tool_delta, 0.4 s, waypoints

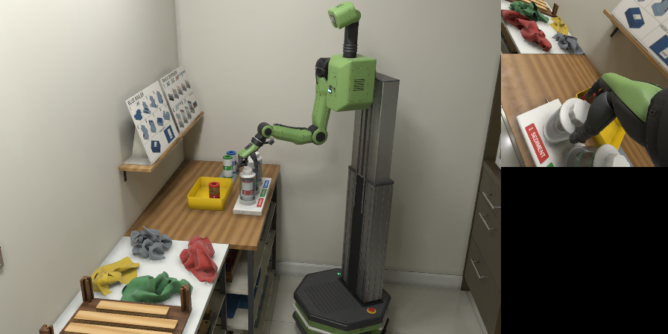R -24 938 2337, -1 100 2, -93 0 -37, 58, tips 15 -3 124, 15 96 126, 6 44 74, -10 40 66. Base. Camera 1141, 0 37 93, 100 1 0

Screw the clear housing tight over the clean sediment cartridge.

R502499500497480469472t500521500i500480500m500500500 B500500500
